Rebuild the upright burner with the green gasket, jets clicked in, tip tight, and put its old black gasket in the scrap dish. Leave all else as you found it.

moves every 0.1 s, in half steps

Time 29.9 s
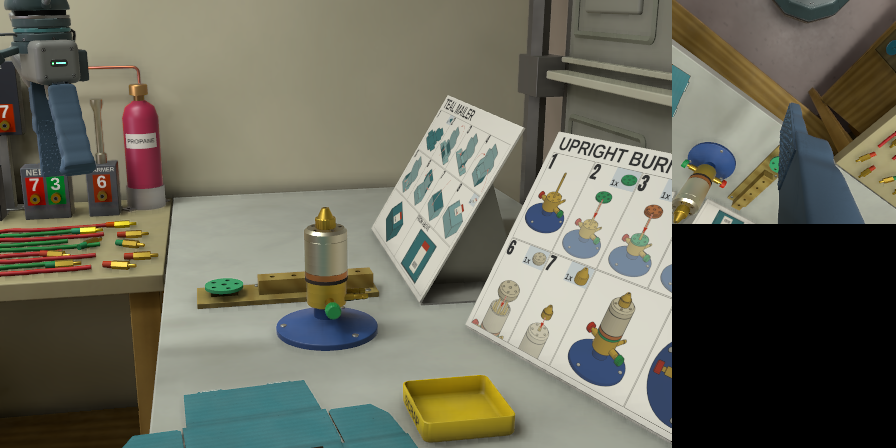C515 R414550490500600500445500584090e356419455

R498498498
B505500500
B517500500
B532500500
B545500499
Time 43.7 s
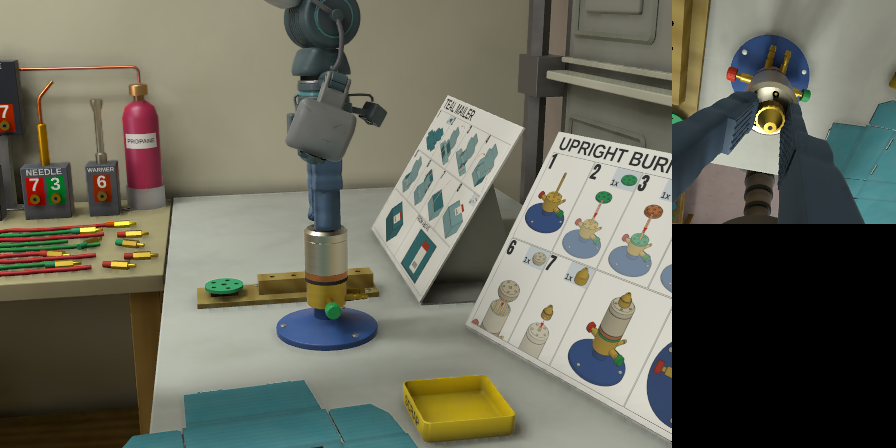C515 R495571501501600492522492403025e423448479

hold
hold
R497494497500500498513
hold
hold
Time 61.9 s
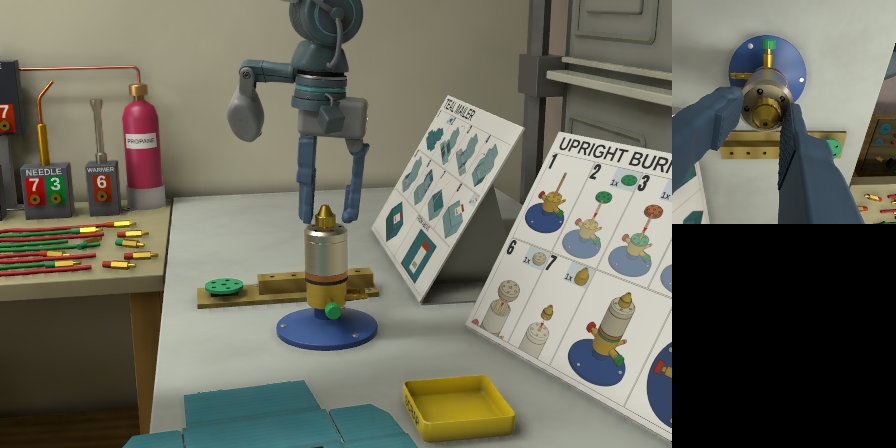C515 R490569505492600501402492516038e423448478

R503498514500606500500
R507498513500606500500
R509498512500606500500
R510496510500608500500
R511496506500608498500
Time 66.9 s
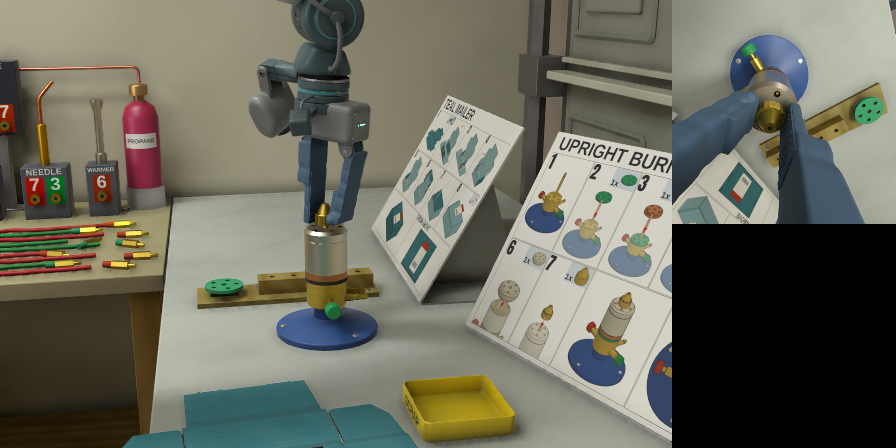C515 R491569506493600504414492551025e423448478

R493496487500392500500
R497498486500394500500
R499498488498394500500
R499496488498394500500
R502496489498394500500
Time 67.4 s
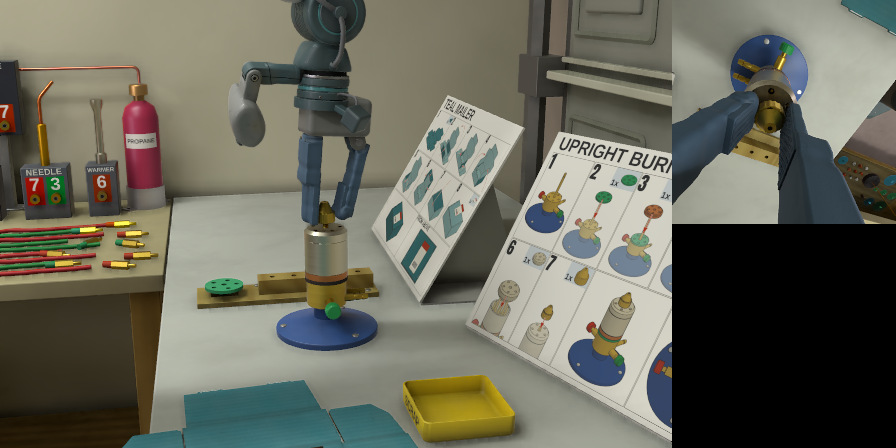C515 R491569503492600496410492457025e423448479

R506496489500394498500
R509496492500392498500
R509496494500392500500
R509496496500394500500
R512496498500394498500
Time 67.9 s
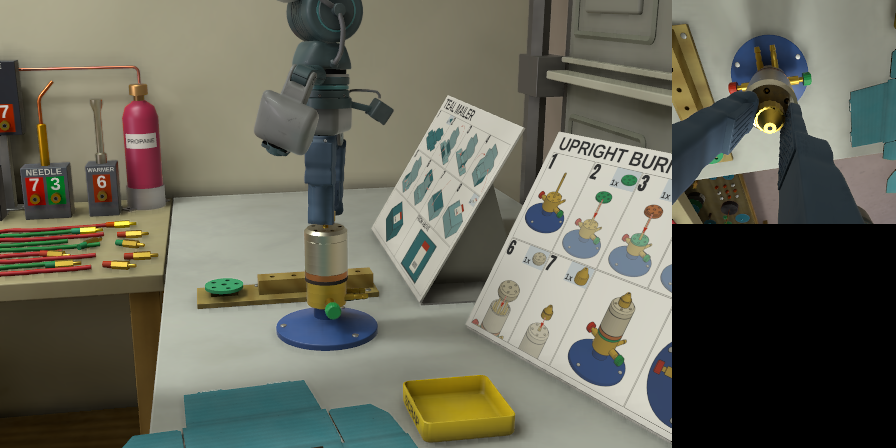C515 R494569501498600492486492401025e423448479

R508494500500418498500
R502496502500458498500
hold
hold
R498496498
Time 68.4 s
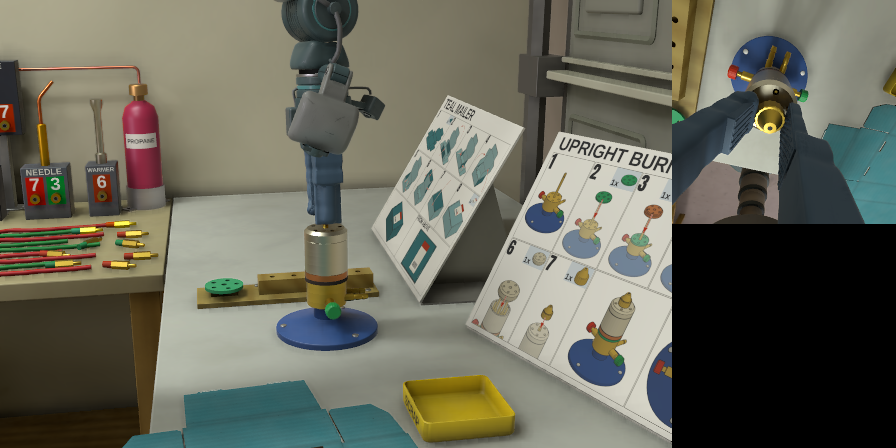C515 R495568501502600492524492403025e422447479

R496486499500502502500
R493466495500506502500
R483462487500512500500
R468474476500522500500
R455494462500530500500
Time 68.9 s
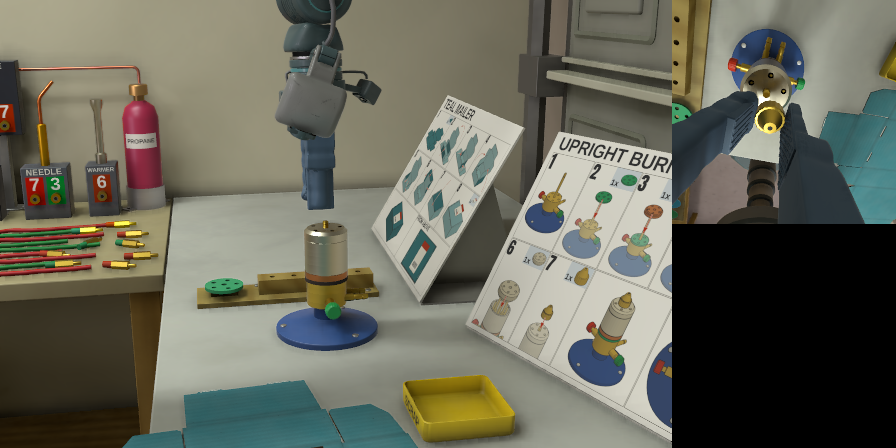C515 R492563498501600492515492401025e418442477

R445508452500536500500
R438520448500538500500
R437526446500538502500
R440538449500538502500
R445554454498540500500
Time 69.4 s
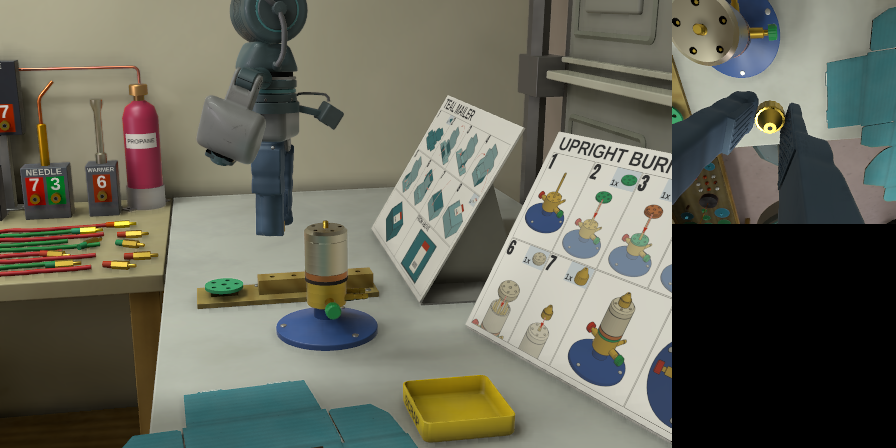C515 R477569485498600493481493402025e414436471

R455574462498536500500
R468592474500530500500
R481602486500526500500
R491600494500520500500
R496586499500514500500
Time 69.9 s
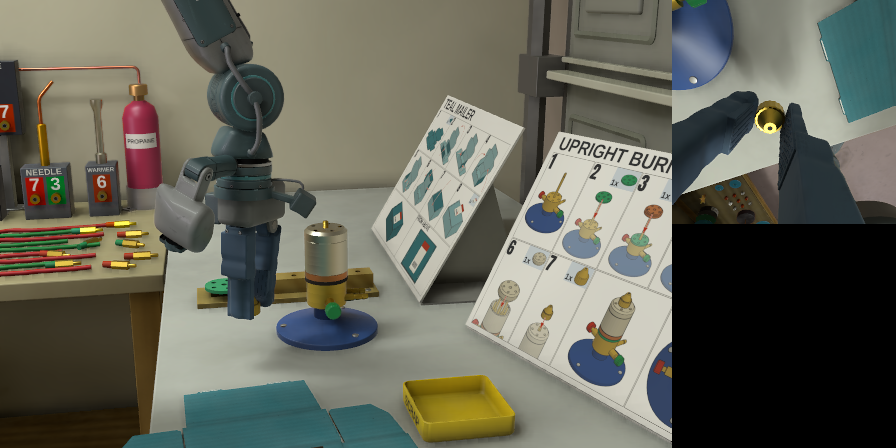C515 R470594479496600493455492411025e425448471

R496566501500510500500
R496544501500506498500
R498528500
R498516500
hold
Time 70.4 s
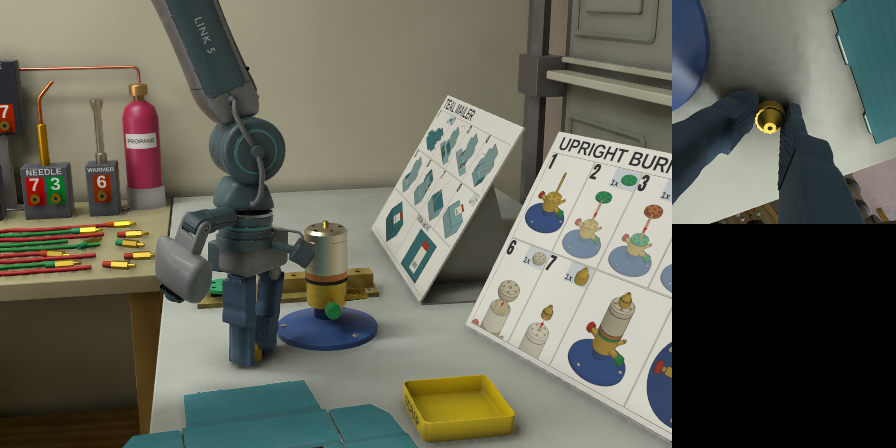C515 R470606479496600493450492414025e431456473

hold
hold
hold
R496498501
hold
R497500503
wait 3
R498500500500500500513
hold
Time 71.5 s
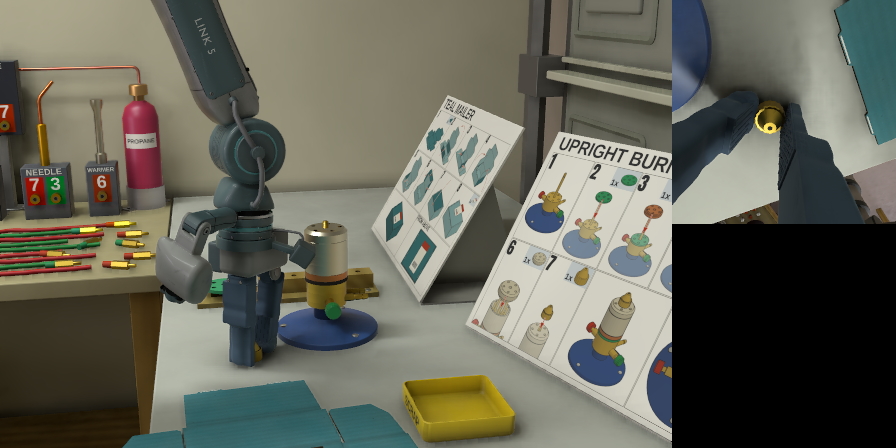C515 R470606479496600493451492413025e431456473

hold
hold
hold
hold
R498486498
R495466497500500500531
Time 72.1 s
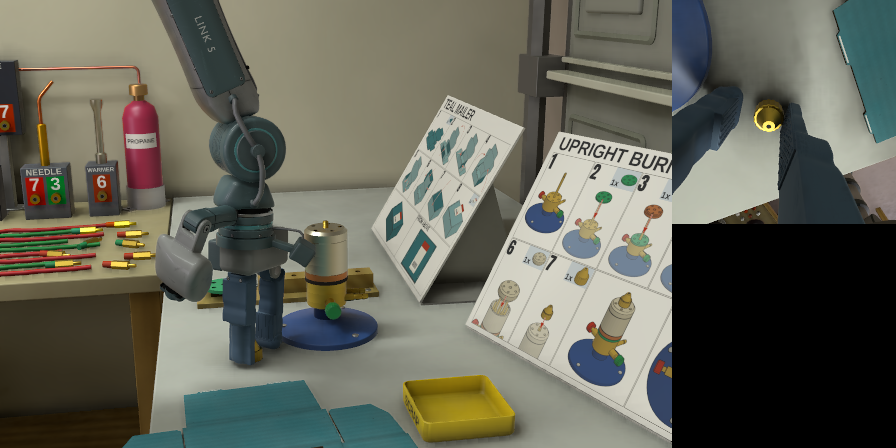C515 R469605479496600493451491413038e431456473

R495438497500504500500
R498414498500508500500
R498400500500512500500
R498394502500516500500
R504396511500522500500
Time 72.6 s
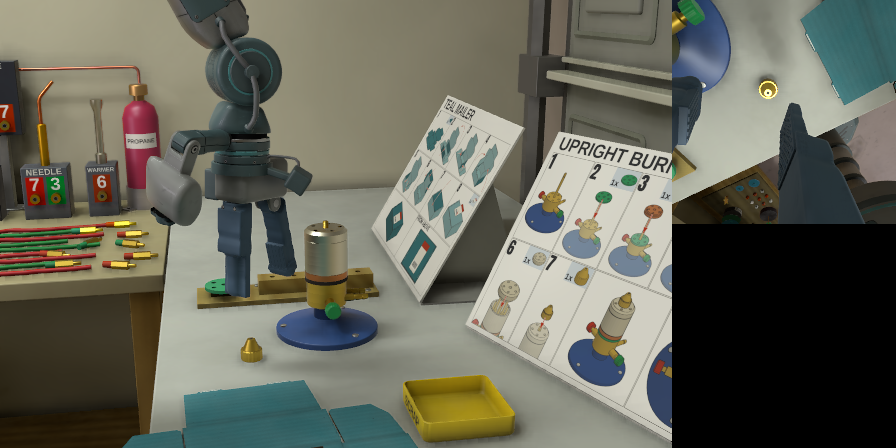C515 R469581479495600493442492419069e420441470

R512404520500528500500
R522426534500532500500
R530448545500534502500
R535470552500536502500
R538484555500536500500
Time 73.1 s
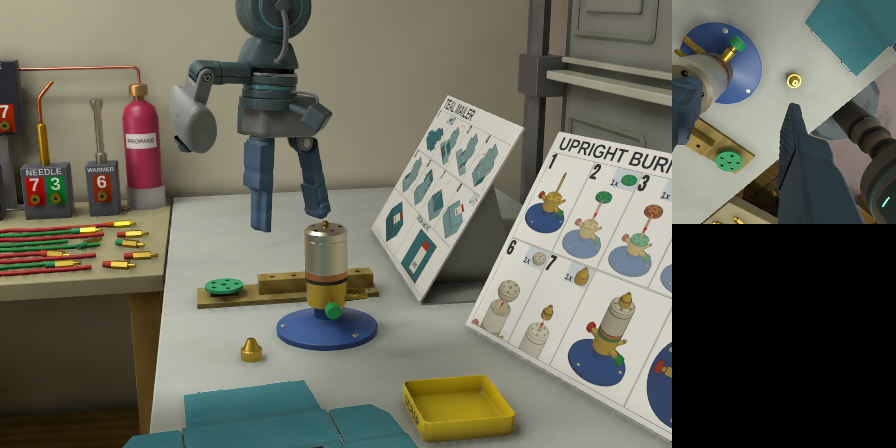C515 R477566489493600495420491440069e414437471

R539492557500536500500
R536500556500536500500
R533510548502532500500
R524518536502526498500
R512528520502514498500
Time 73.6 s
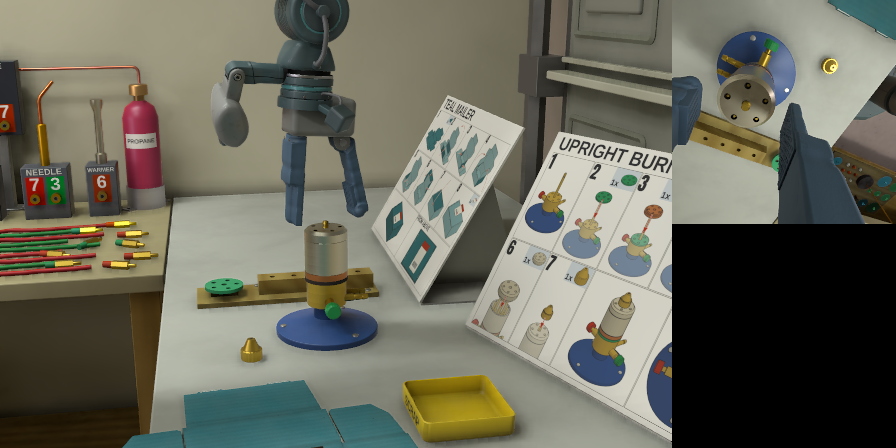C515 R486569501492600497407491465069e420445477

R502536508
R500532502
R502522502500500500500
R502508502
hold
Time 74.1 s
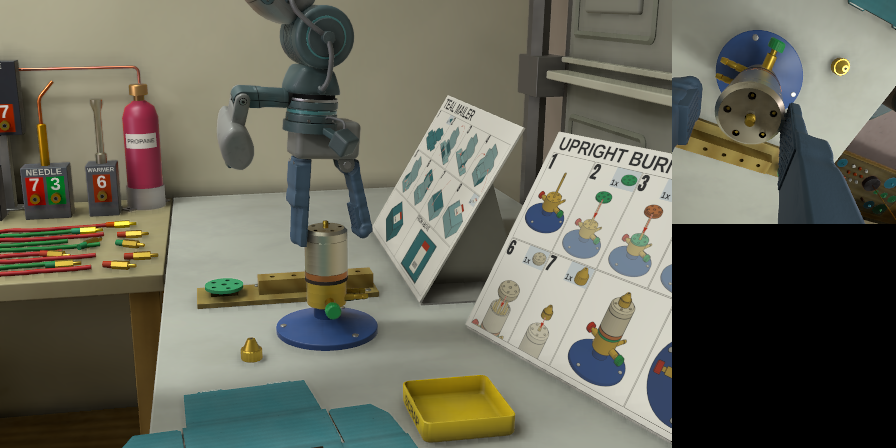C515 R487576502492600497406491466069e424449479

hold
R498498498500500500460
R498498498500500500460
R498498500500500500460
R496496501500500500460
R496496501500500498490
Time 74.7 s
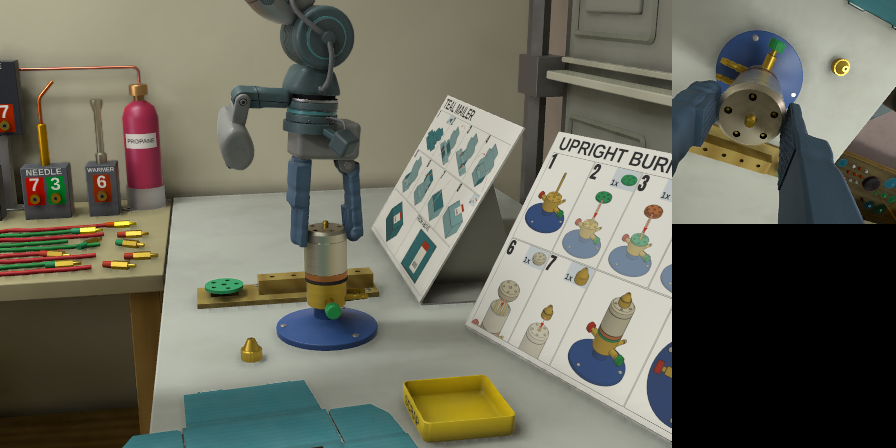C515 R487576502492600497406491466055e424449479

R496496501500500498490
R496496501500500500490
hold
hold
hold
hold
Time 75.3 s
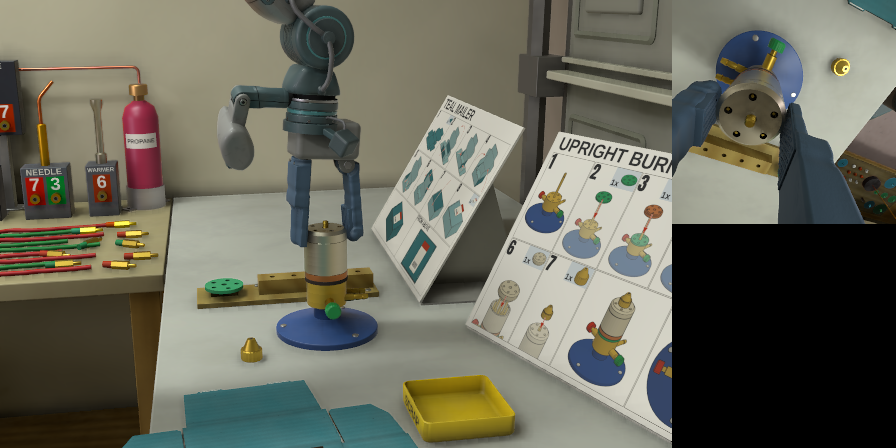C515 R487576502492600497406491466055e424449479

R496472501
R496446501
R494420499
R491410498
R485424497
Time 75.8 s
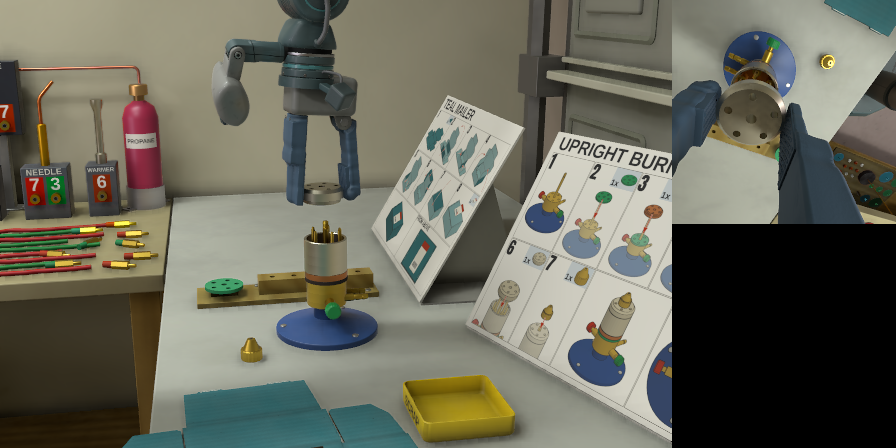C515 R486560502492600497406492466055e418442477

R476452493
R463492487
R452524484
R441556482
R435576481
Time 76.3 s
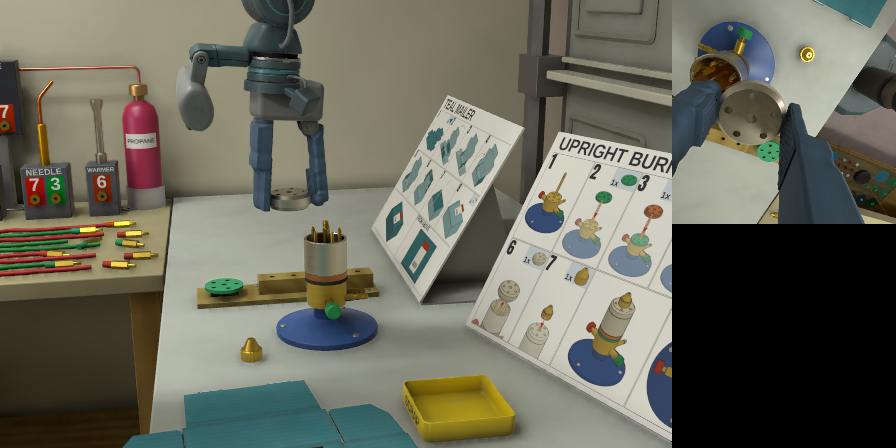C515 R474565498492600497406492466055e413437475

R432586480
R432586480
R434584479
R436584479
R447586483
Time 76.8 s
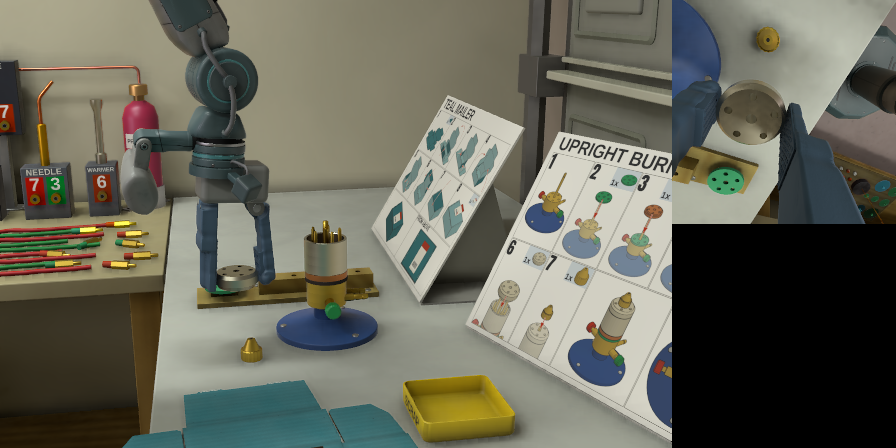C515 R458590493492600497406491466055e417442478

R461582488
R476568493
R487552497
R496534499
R498520500
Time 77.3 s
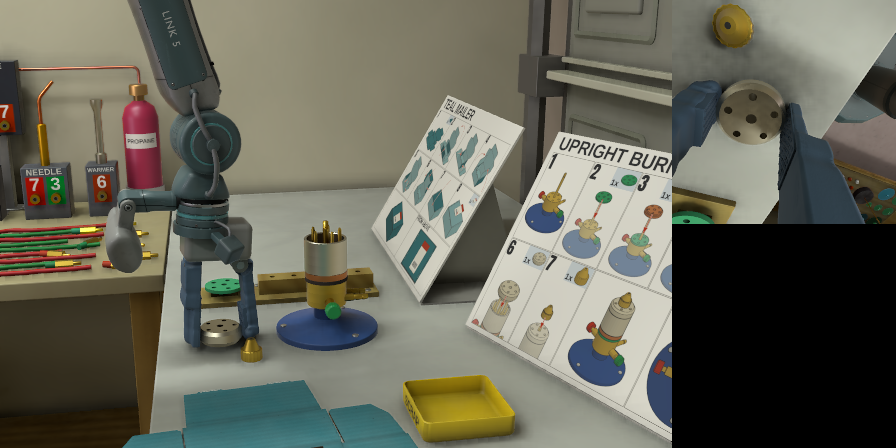C515 R453605492492600497406491466055e426452481

hold
R498498500
hold
hold
R500498500500500500514
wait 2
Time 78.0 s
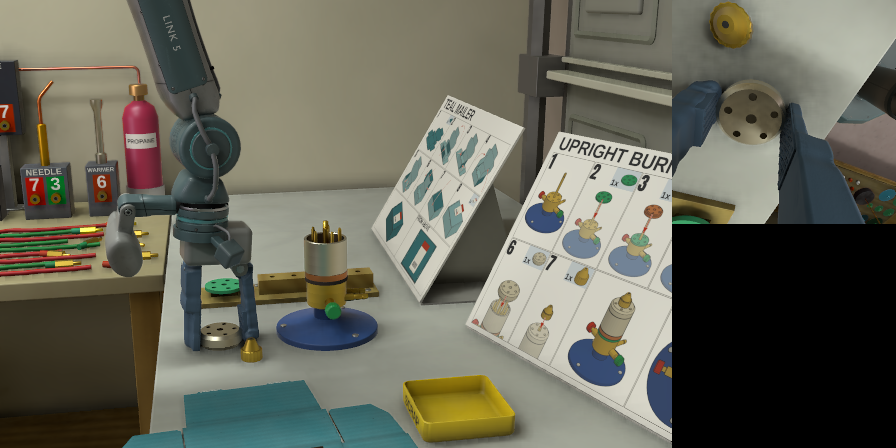C515 R453606492492600497406491466056e426453481

hold
hold
hold
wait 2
R496482499
R493462497
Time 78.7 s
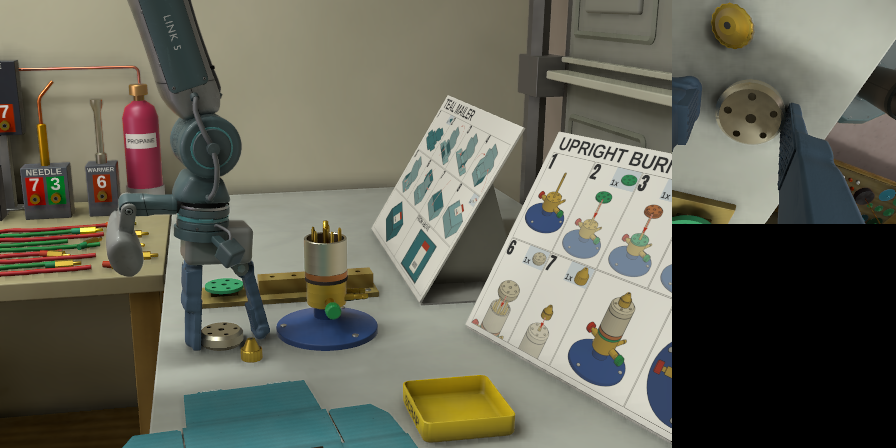C515 R453605492492600497406491466070e426452481

R494430499502502498500
R498406500
R509392504500502498500
R524392507500502498500
R546402517502504498500
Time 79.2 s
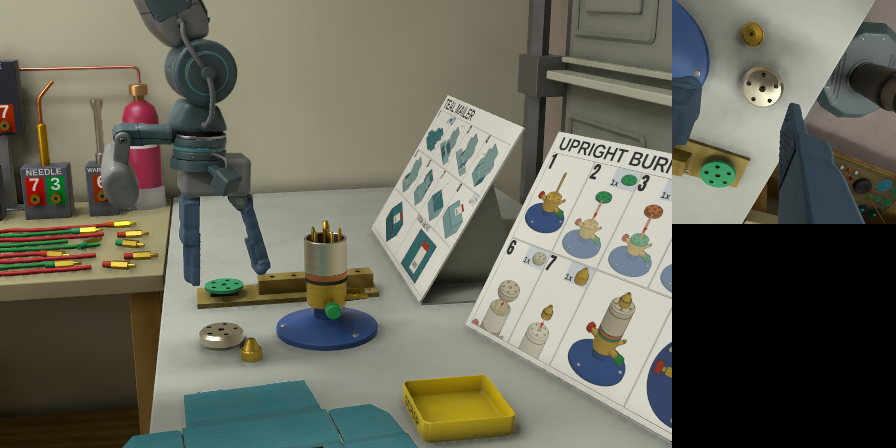C515 R455582492494600498406494467070e412436476

R569416524502506498500
R586436531501506496500
R595452533501504494500
R588470530501504496500
R577486527501504496500
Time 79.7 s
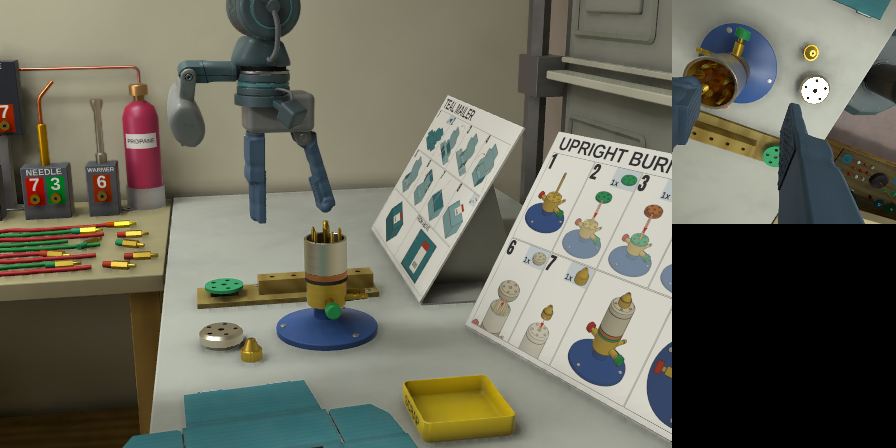C515 R477566500497600499404497472070e413437476

R555512519501504496500
R535536513501504496500
R516554507
R505556503
R500544502502500498500
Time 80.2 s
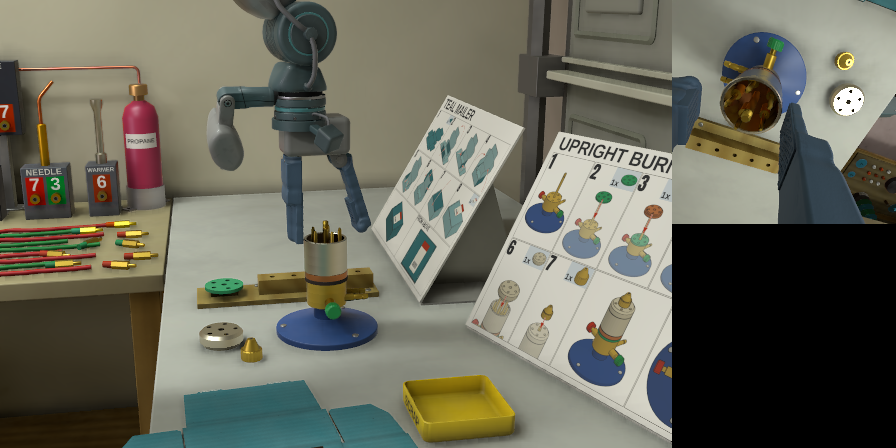C515 R486576503499600499403499474070e422446479

R502526502
R500510500
hold
R498498500
R498498500500500500460
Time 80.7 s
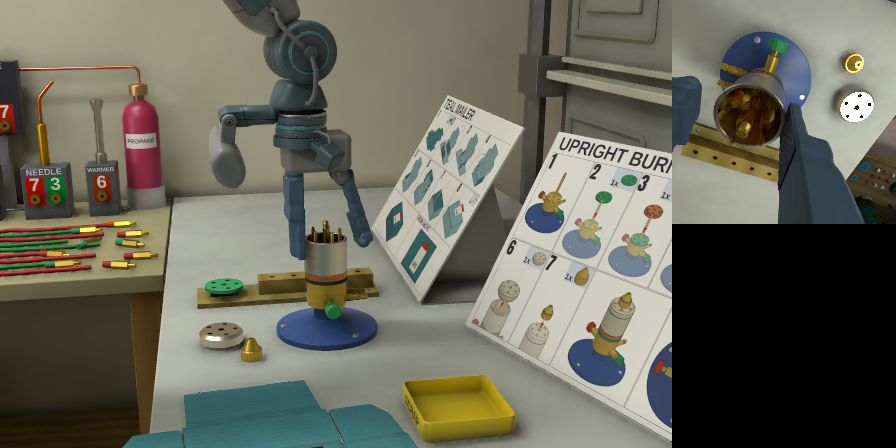C515 R487580503500600500403500474070e423448479

R498498500500500500460
R498498500500500500460
R498498498500500500460
R498498498500500500490
R496498499500500500490
R496498501500500500490
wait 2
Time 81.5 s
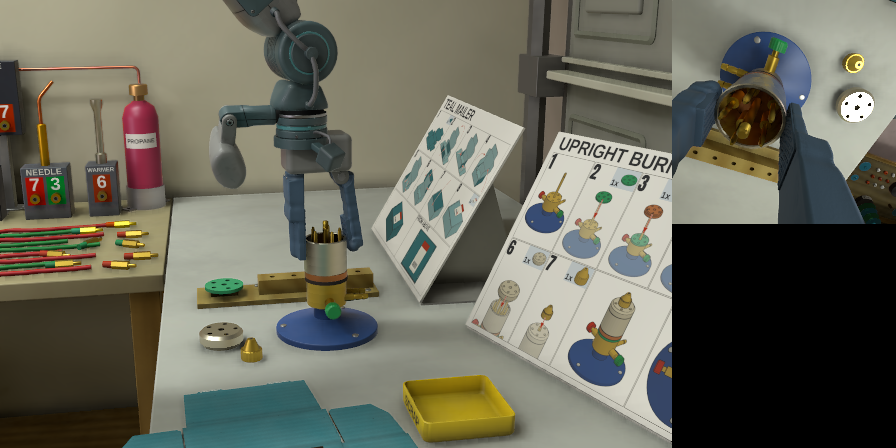C515 R487580503500600500403500474055e423449479

hold
hold
R498474500
R498448500
R498418498
R496402499
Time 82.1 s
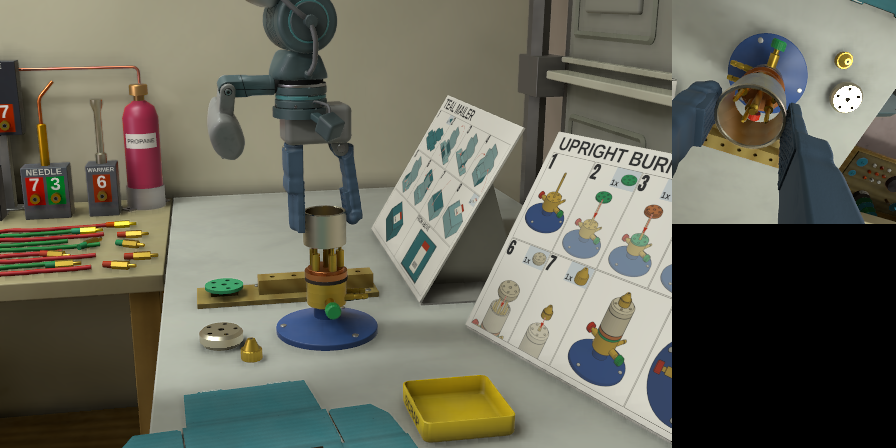C515 R487568503500600500403500474055e420444478

R496400501
R492412502
R486438503
R478462505
R467498507
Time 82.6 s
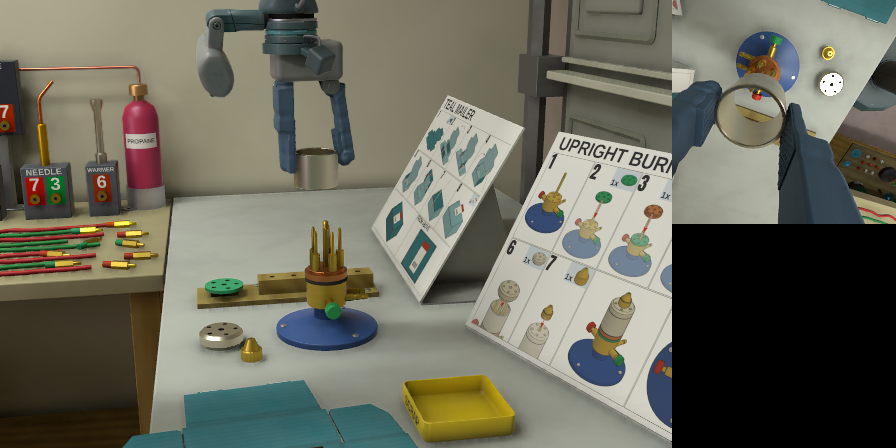C515 R484552504500600500403500474055e411435475

R455530510
R447560511
R443578512
R441588510
R441590510
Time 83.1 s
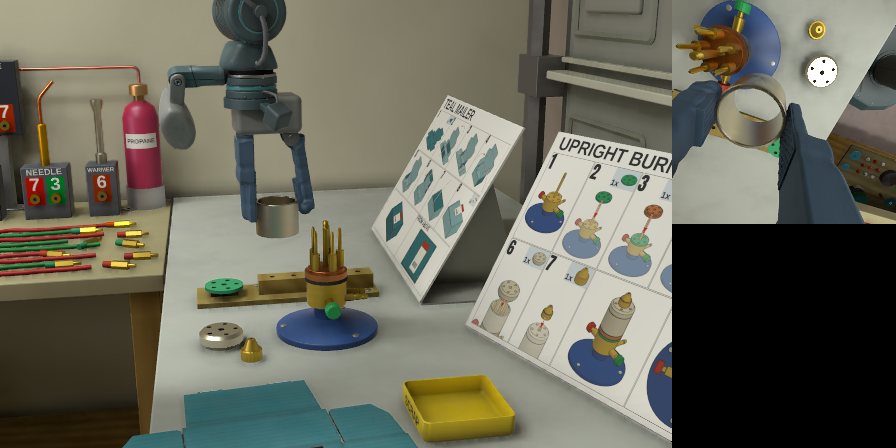C515 R470571506500600500403499474055e411436479

R443590512
R445588512
R457586509
R468580505
R482566502
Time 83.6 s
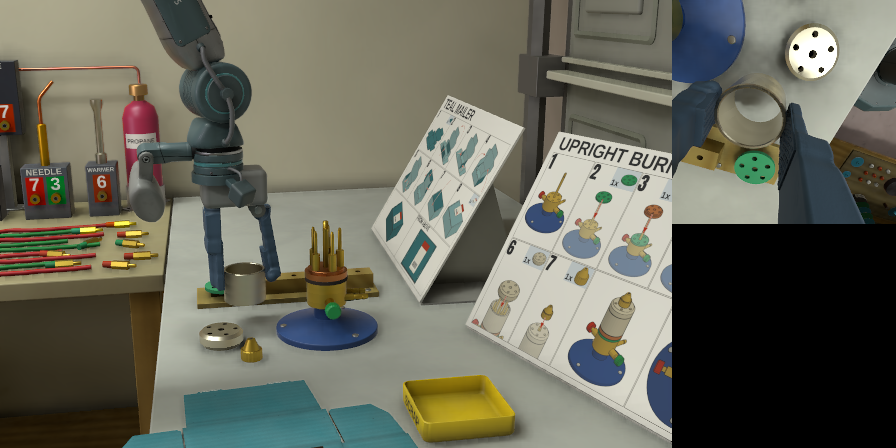C515 R459594509499600500403499474055e417446487

R490548500
R496532499
R498520498
R500508498
hold
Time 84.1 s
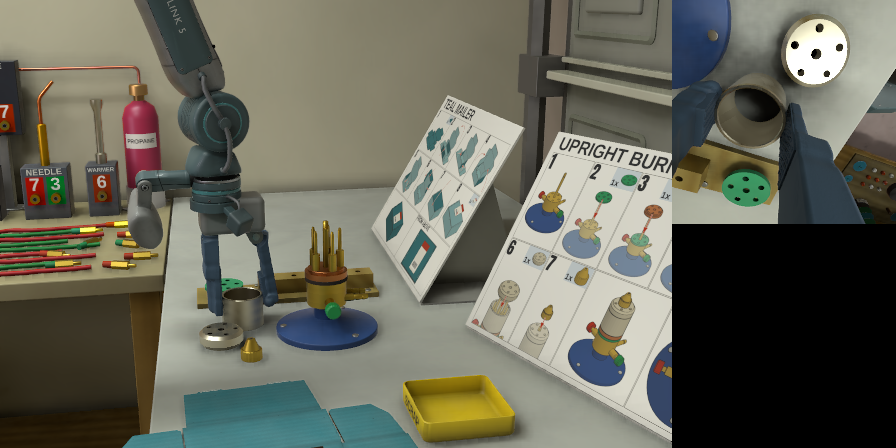C515 R459601509499600500403500474055e421451489

hold
hold
R498498500500500498514
hold
R498498500500500500500
hold
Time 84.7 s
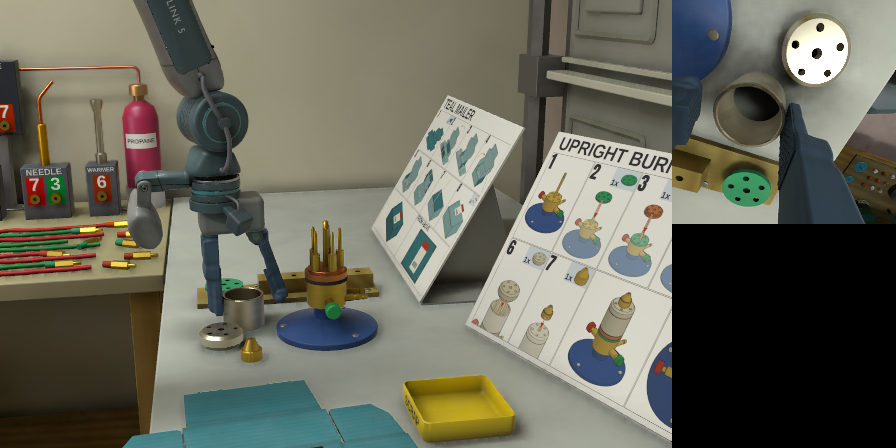C515 R459601509500600500403500474069e421451489

hold
hold
R496480499
R496462499500498500500
R502448498500490500500
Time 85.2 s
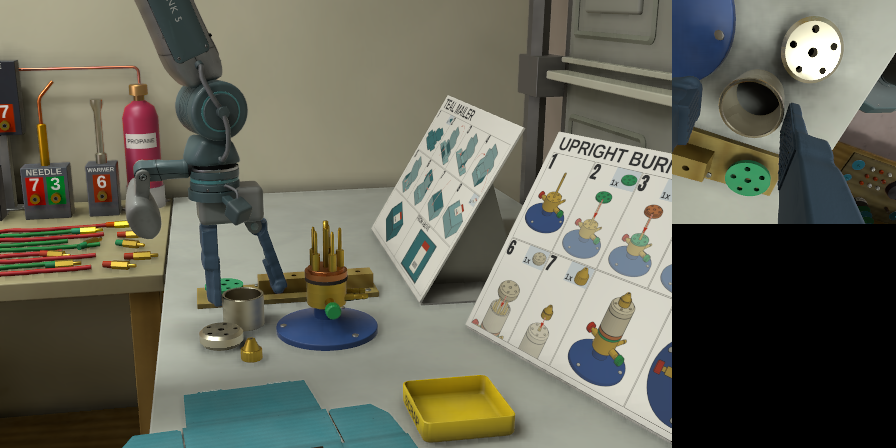C515 R458597509500600500404500473069e419449488

R514444497500482500460
R528446498500472500460
R538452496500464500460
R544456495500460500471
R546456494500460500500
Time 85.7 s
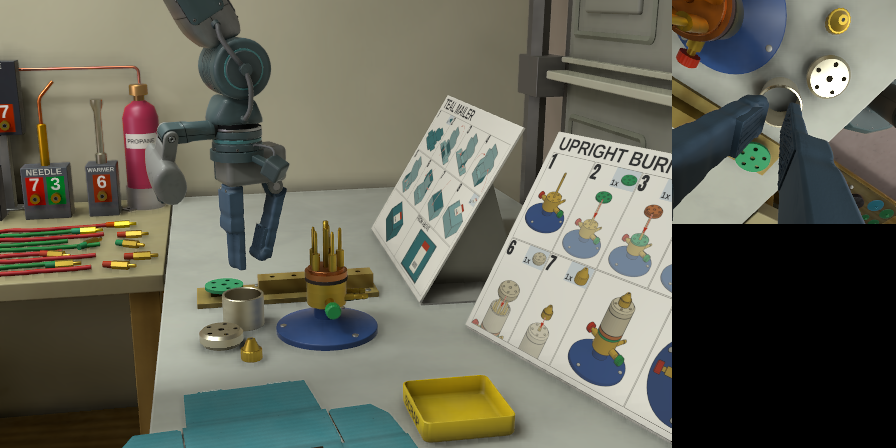C515 R468584508500600500416500446017e416443484

R544456497500460498500
R544456497500460498500
R544458497500460500500
R544458497500460500500
R544460497500460498500
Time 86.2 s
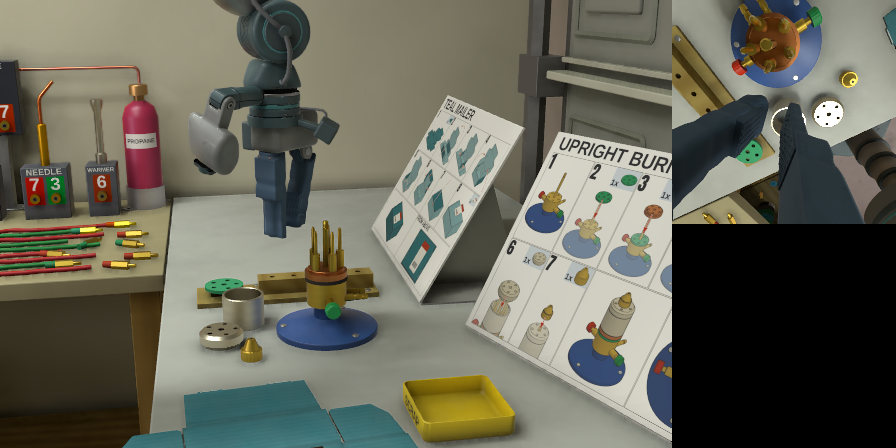C515 R480573507500600500442500419017e417442480

R542462495500462498500
R534478497500466500500
R524498499500472500500
R512526499500484498500
R502544500500494498500
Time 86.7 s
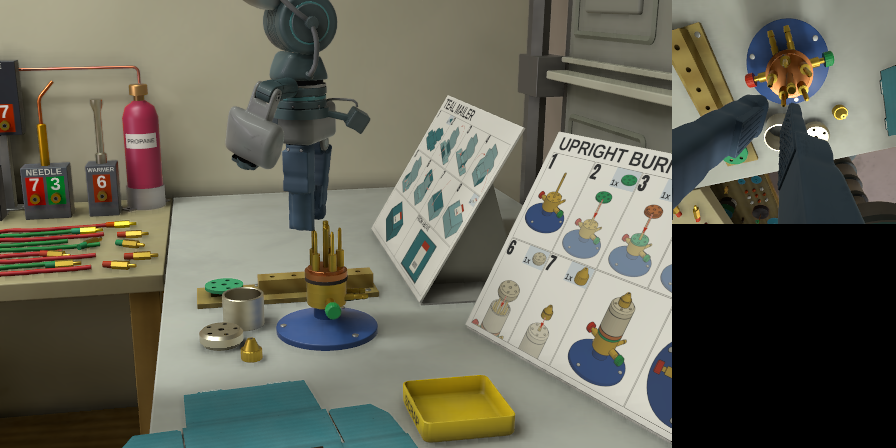C515 R487573506500600500463500407017e420445480

R498542500
R498528502
R498510502
hold
R498498500
R498498500500500500484
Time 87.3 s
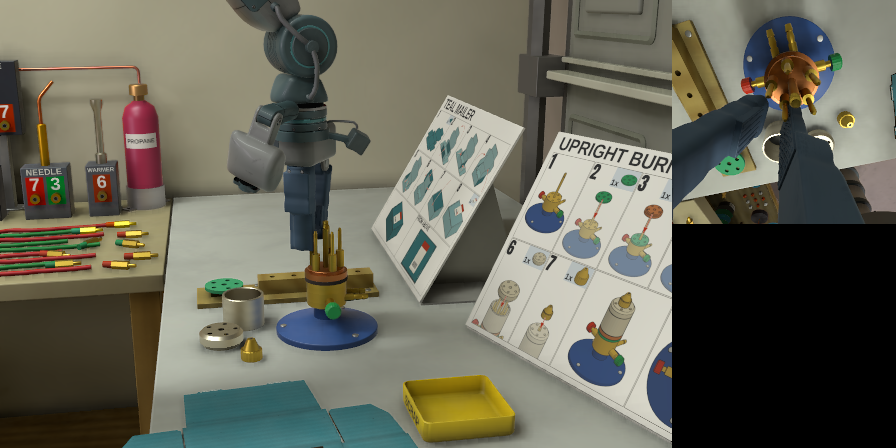C515 R487579507500600500463500407017e423449481

hold
hold
hold
hold
hold
R498494500
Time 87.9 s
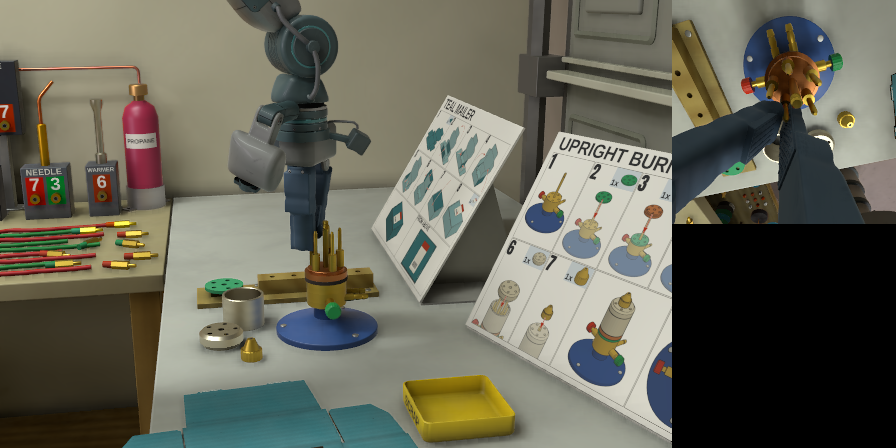C515 R487579507500600500463500407003e423449481

R498486500
R498480500
R496486499
hold
hold
hold
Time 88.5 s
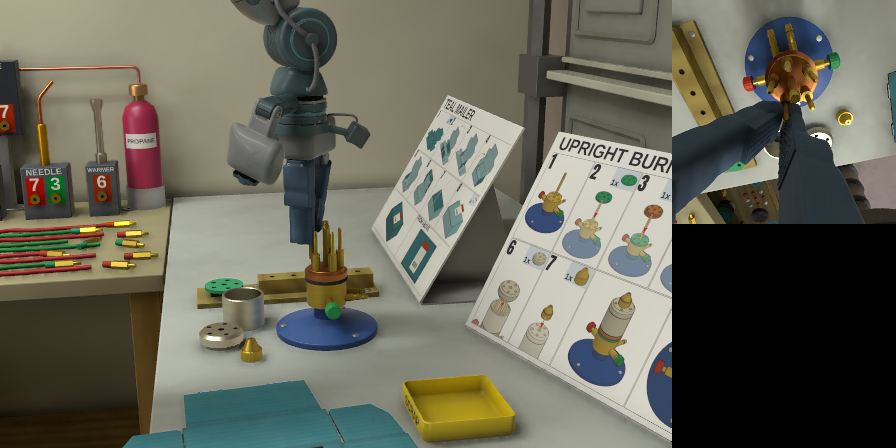C515 R487577507500600500463500407003e422447481

R498472500500502500500
R498450502500504500500
R496442509500510500500
R494454518500520500500
R493482536500528500500
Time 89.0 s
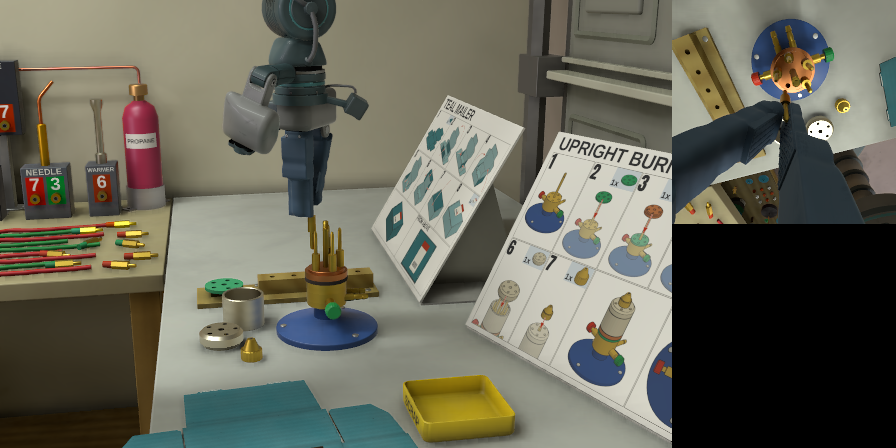C515 R487567509500600500455500411003e418443480

R492512551500534500500
R490536557500536500500
R489542555500534500500
R489536545502526500500
R492524530502518500500
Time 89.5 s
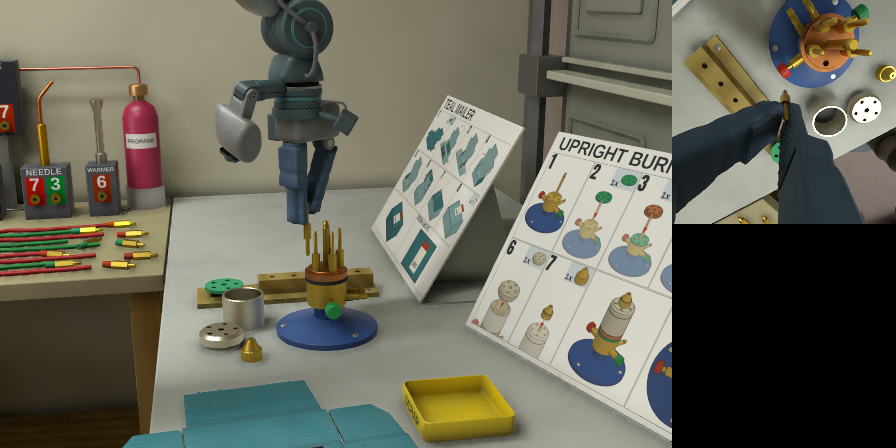C515 R485575522500600499431499427003e420449488

R495512513502510500500
hold
hold
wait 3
R500496498
hold
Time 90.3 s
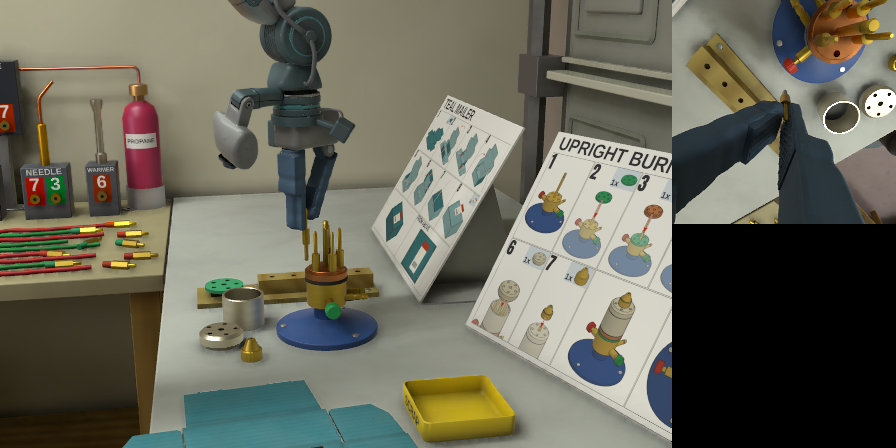C515 R485576524500600500428500431003e420450489

hold
hold
R492502518500504500500
R484510540500510500500
R476516560500514500500
R473520567502516500500
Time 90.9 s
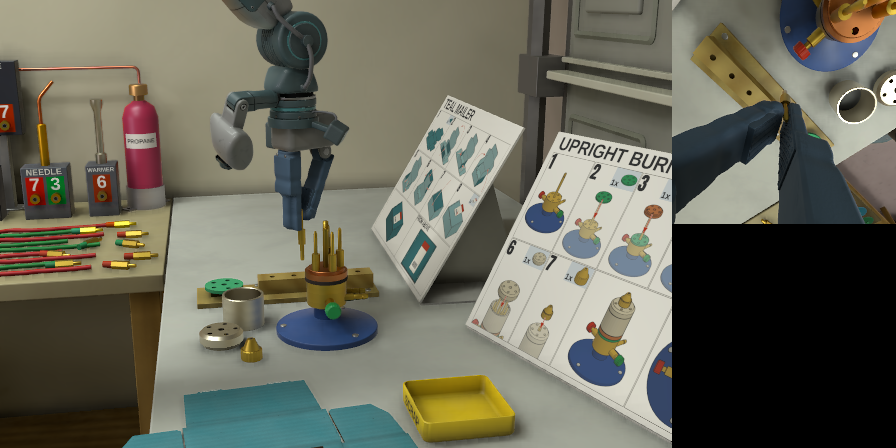C515 R482579531499600500424500435003e420453494

R478522558502514500500
R484524540502510500500
R492526520
R497528505
R498530498
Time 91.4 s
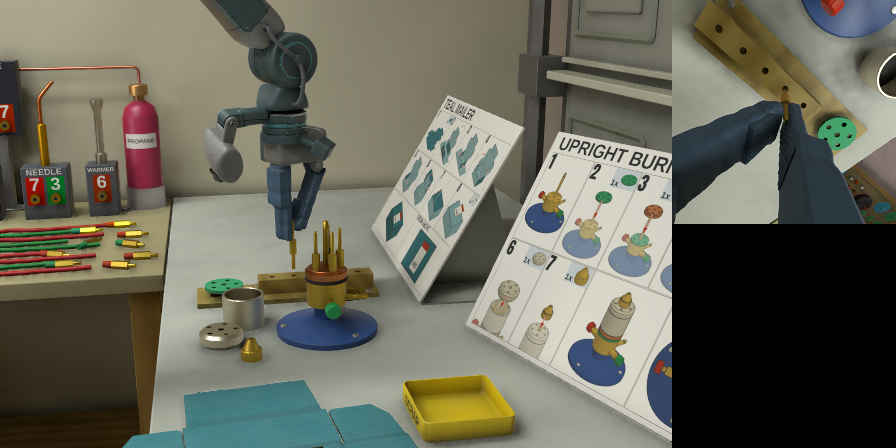C515 R479586541500600501419500441003e420458500

R498528498
R498526498
R498522498
R500512498
hold
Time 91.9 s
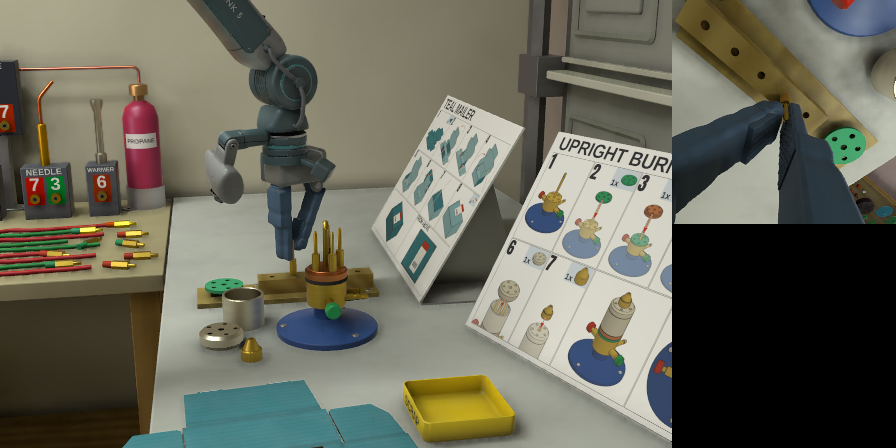C515 R479593541500600501419500441003e422462501

R498498498
hold
R498498500500500500510
hold
hold
hold
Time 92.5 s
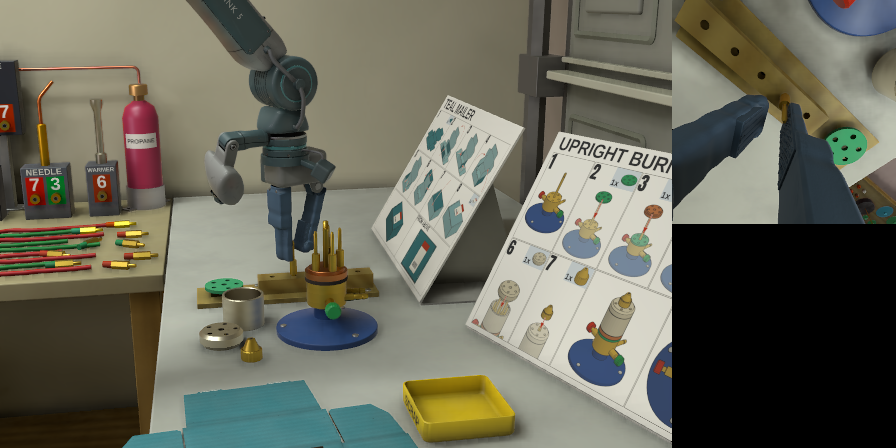C515 R479593541500600501419500441016e422462501

hold
hold
R497482497
R495466495
R497456495500502500500
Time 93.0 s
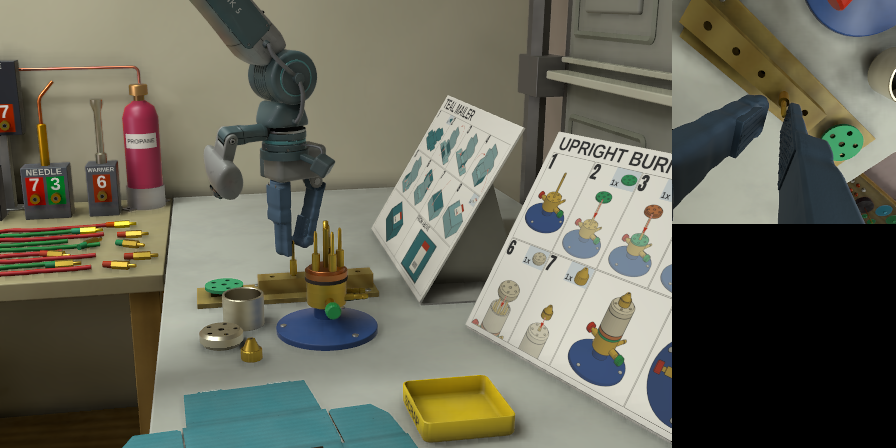C515 R479590540500600501419500441016e421460500

R500456492500504500500
R511458475500512500500
R521460457500524500500
R530460438500532500500
R534456429498536500500
